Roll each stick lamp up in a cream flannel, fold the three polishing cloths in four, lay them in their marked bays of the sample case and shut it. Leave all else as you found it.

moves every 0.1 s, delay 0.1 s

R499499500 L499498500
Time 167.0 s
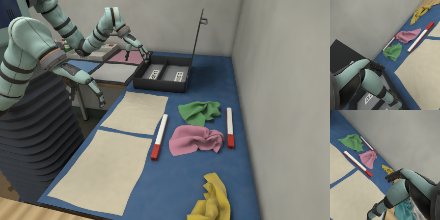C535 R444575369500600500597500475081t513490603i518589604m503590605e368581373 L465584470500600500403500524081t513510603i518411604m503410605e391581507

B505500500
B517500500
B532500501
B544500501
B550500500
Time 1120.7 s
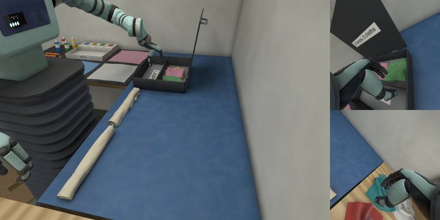C535 R434572306500600500599500485029t512519605i518560605m503560605e343507289 L486594485496600497416496446043t513488604i518433605m503433605e428545537

L479498476500515499500
L480499476500514499500
L480500476500513500500
L479501476500513500500t500501500m500499500
L478502475500513499500
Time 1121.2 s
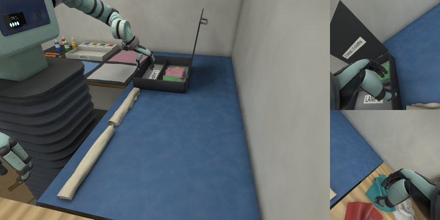C535 R434572306500600500599500485029t512519605i518560605m503560605e343507289 L475595471497600499404497471046t512490604i518431605m503432605e427549535

L478504474500513499500i500499500e501513491
L478506474500512499500e501513490
L478508474500512499500t500501500m500499500e500515489
L478508475499512499500e499514488
L480509476499511499500i500499500e499514489
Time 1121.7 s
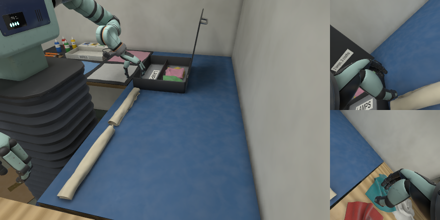C535 R434572305500600500599500485029t512519605i518560605m503560605e342507289 L463598456500600500400500495048t512491604i518431605m503431605e427557529

L482510479500510499500
L484510482500509499500t500501500m500499500
L488510485499508499500
L491511488499507500500
L493513492500506500500
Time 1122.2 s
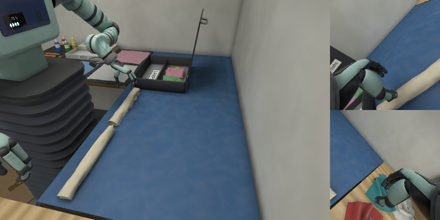C535 R434572305500600500599500485029t512519605i518560605m503560605e342507289 L454605445502600500401502513050t512492604i518430605m503430605e426563524

L495515494500505500500
L496516495499504500500e502500498
L496516496499503499500e502500498
L497514497500502499500
L497510498500502500500
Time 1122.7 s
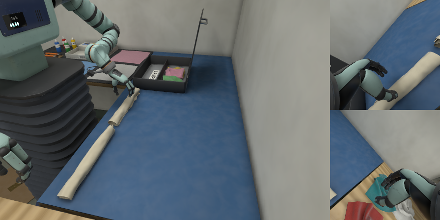C535 R434572305500600500599500485029t512519605i518560605m503560605e342507289 L452614442503600500402503520050t512492604i518430605m503429605e426565522

L498505500
hold
L500499501
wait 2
L500502501
L500506501
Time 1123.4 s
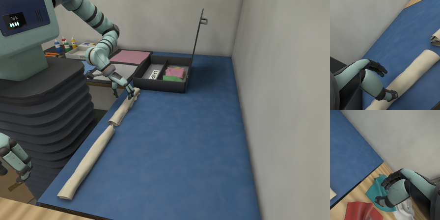C535 R434572305500600500599500485029t512519605i518560605m503560605e342507289 L452616441503600500402503522050t512492604i518430605m503429605e426565521

L499508501
L499510501
L500511501
L500511501
L499511501
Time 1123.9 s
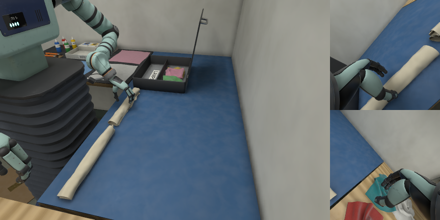C535 R434572305500600500599500485029t512519605i518560605m503560605e342507289 L452622441503600500402503522050t512492604i518430605m503429605e426566521

L499510501
L500508501499500500500e503499499
L500506501
hold
hold
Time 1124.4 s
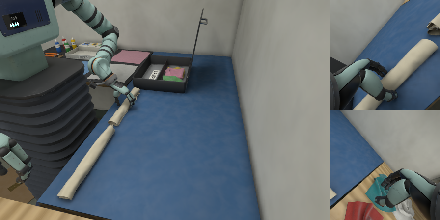C535 R434572305500600500599500485029t512519605i518560605m503560605e342507289 L452627441503600499402503522050t512492604i518430605m503429605e426567520

L500499501
hold
Lt500497500i500503500m500503500
Lt501495500m500501500
Lt500497500m500502500
Lt500495500i500503500m500502500
Lt500498500i500503500m500503500
Li500501500m500501500
Lt500493500i500505500m500503500
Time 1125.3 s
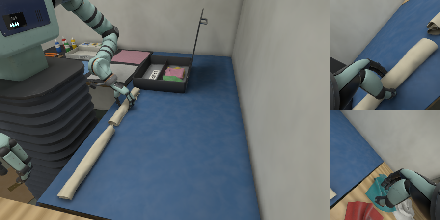C535 R434572305500600500599500485029t512519605i518560605m503560605e342507289 L452628441503600499402503522041t513487604i518434605m503433605e426567520

Lt500499500i500501500m500501500
Lt500494500i500504500m500503500
Lt501489498i500508499m500505499
Lt501484496i500511498m500507498
Lt501485496i500510498m500507499
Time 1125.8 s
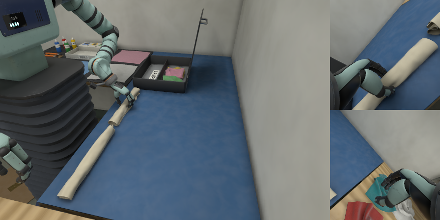C535 R434572305500600500599500485029t512519605i518560605m503560605e342507289 L452628441503600499402503522028t513479604i518440605m503437605e426567520

Lt501488497i499509498m500506499
Lt501488497i499510498
Lm500504499
Lt501487496i500510498
Lt501486496i500510498m501504499
hold
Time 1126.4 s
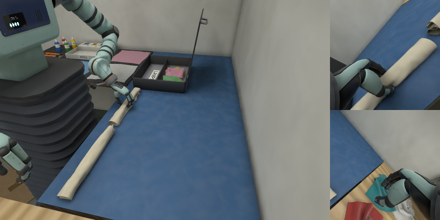C535 R434572305500600500599500485029t512519605i518560605m503560605e342507289 L452628441503600499402503522023t513478604i518442605m503442604e426567520

hold
Li499511497m500504499
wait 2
L499496500t501485496
L499493500
L499491501
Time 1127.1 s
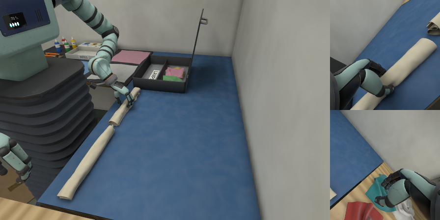C535 R434572305500600500599500485029t512519605i518560605m503560605e342507289 L452627441503600499402503522023t513478604i517442605m504442604e426567520

L499490501
L499489501
L499489501m500505500
L499491500
L499492500m500505499
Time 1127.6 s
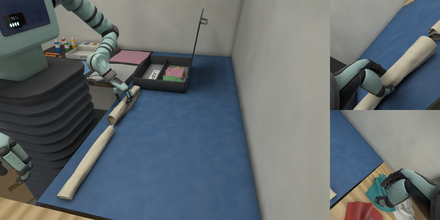C535 R434572305500600500599500485029t512519605i518560605m503560605e342507289 L451622441503600499402503522023t513478604i517442605m503442604e425566521

hold
Lt501484496i500511498
hold
hold
Lt501483495i500512497m500505498
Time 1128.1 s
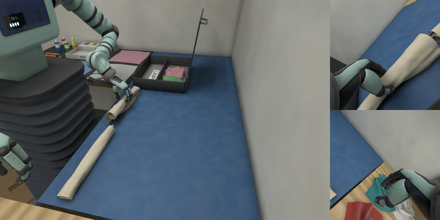C535 R434572305500600500599500485029t512519605i518560605m503560605e342507289 L451621441503600499402503522023t513478604i518443605m503443605e425566521

hold
hold
hold
hold
hold
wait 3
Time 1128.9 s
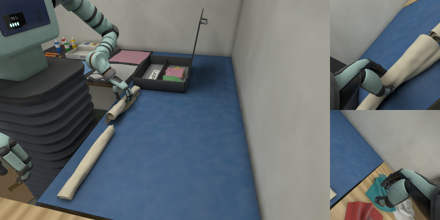C535 R434572305500600500599500485029t512519605i518560605m503560605e342507289 L451621441503600499402503522023t513478605i518443605m503443605e425566521

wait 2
L501493502501500500500
L501488502
L502484503502500500500e504496501
L502482503e505496501
L502480503502500499500e503497501
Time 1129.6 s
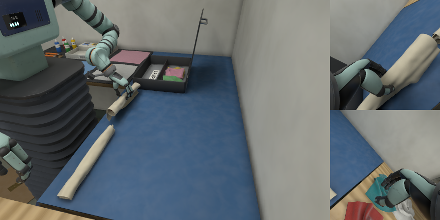C535 R434572305500600500599500485029t512519605i518560605m503560605e343507289 L452616442502600501402502522023t513478605i518443605m503443605e426565521

L503480503e503498500
L503479503502499499500e503498500
L503479504e503499499
L502480503502500500500
L502482503502500500500
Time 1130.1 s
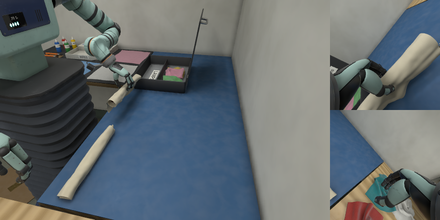C535 R434572305500600500599500485029t512519605i518560605m503560605e342507289 L454605444504600504402503521023t513478605i518443605m503443605e428564522

L502485503
L501488502501500499500
L500493502
L500497501
hold
